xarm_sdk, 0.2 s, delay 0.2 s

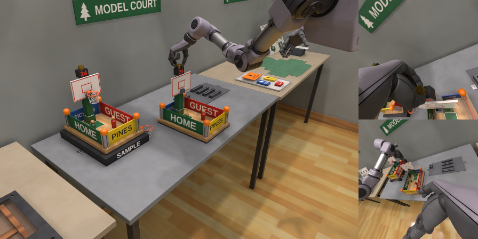R 349 -213 410, -57 67 -48, 82 38 -43, 96, tips 15 -12 123, 26 105 124, 5 106 125, -16 106 122, -40 102 103. L 661 248 314, -1 0 -100, -75 -66 0, 19, tips 16 -29 124, 22 -62 125, 5 -63 125, -11 -40 59, -27 -38 54. Base. Camera -505 947 753, 75 -45 -49, -51 -86 1
right.set_servo_cartesian([348.9, -212.9, 409.8, -138.5, -49.8, 81.0])
right.set_gripper_position(850)
right.move_thumb(15.1, -12.1, 123.0)
right.move_index(25.9, 105.5, 124.4)
right.move_middle(5.0, 106.4, 125.3)
right.move_ring(-16.1, 106.2, 121.7)
right.move_little(-39.7, 102.0, 103.2)
left.set_servo_cartesian([660.8, 248.3, 313.8, 179.8, 0.3, -48.9])
left.set_gripper_position(167)
left.move_thumb(15.8, -28.6, 124.1)
left.move_index(21.8, -62.2, 125.3)
left.move_middle(5.0, -62.8, 125.3)
left.move_ring(-11.5, -40.2, 58.8)
left.move_little(-27.2, -37.9, 54.2)
base.move(0.0, 0.0, 0.0)

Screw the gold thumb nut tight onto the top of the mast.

right.set_servo_cartesian([348.9, -212.5, 409.6, -138.5, -49.9, 81.0])
right.move_thumb(15.0, -12.0, 123.1)
right.move_index(25.9, 105.4, 124.4)
right.move_ring(-16.1, 106.2, 121.8)
left.set_servo_cartesian([661.0, 248.6, 313.9, 180.0, 0.0, -93.5])
left.set_gripper_position(38)
left.move_thumb(17.1, -49.4, 116.5)
left.move_index(20.8, -51.6, 121.5)
left.move_middle(5.0, -52.1, 120.7)
left.move_ring(-11.5, -41.7, 55.8)
left.move_little(-27.3, -39.5, 51.4)
base.move(0.1, -0.1, 0.0)
